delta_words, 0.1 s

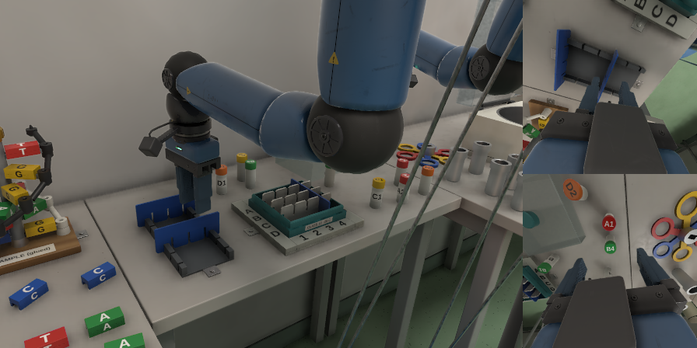R 319 327 1041, 0 100 0, 84 0 55, 94. L -110 358 653, 1 100 1, 70 0 -72, 38. Base. Camera 452, 1 42 91, 100 -3 0

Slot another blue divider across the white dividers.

R right 0 L left 23 down 9 near 10 cw 9 tipleft 1 B500500500
